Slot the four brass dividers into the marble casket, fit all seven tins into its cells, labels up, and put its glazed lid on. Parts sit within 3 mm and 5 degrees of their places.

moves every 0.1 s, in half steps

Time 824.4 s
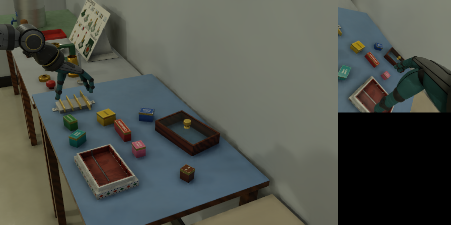C530 R432631494500600500581500558081t513490603i520589604m505590605e350575430

R501500499
hold
Ri501500500
Rm501500500
Ri502500500m502500500
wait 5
B502503499
B506512495
B511524491
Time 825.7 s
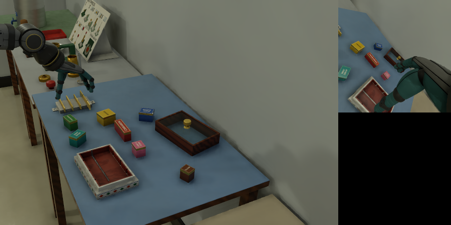C530 R432631495500600500582500558081t513490603i520589604m505590605e350575432

B517535487
B522544483
B525551481
R501500504 B527556479
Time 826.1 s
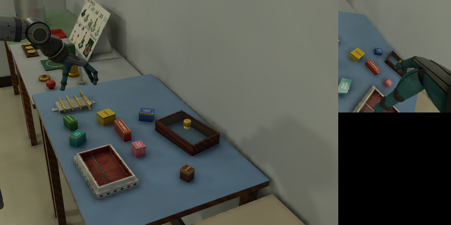C530 R432631508500600500584500555081t513490603i520589604m505590605e347575451

B528557478
B528556479
B526552481
B522545483
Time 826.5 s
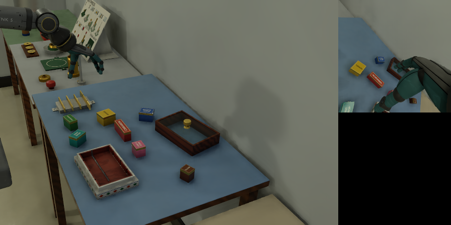C530 R434631532500600500587500549081t513490603i520589604m505590605e345575477

B517536486
B512525490
B507513495
hold
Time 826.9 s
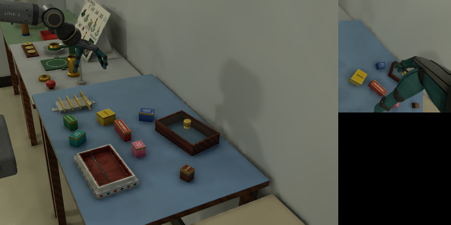C530 R435631541500600500589500546081t513490603i520589604m505590605e345575489

hold
hold
hold
hold
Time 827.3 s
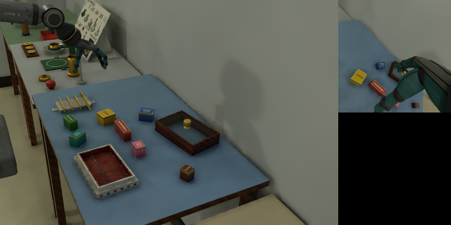C530 R435631541500600500589500546081t513490603i520589604m505590605e345575489

hold
R508498515t500503501i500494501m500497500
R514500533t500508501i500489501m500491500
R524518559t500511501i500486501m500488500
R530540581501500499500t500512500i500488500m500488500
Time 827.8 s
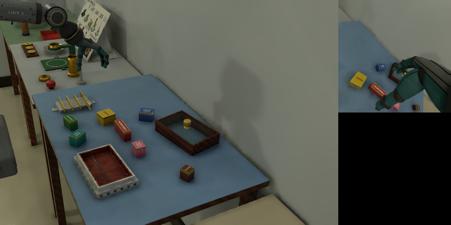C530 R437631545500600500589500546070t513497605i520578606m505582605e348575491

R522568599t500511500i500489500m500488500
R505586612502500496500t500511500i500489500m500488500
R475598612503500494500t500513500i500489500m500488500
R446602607t500512500i500488500m500488500
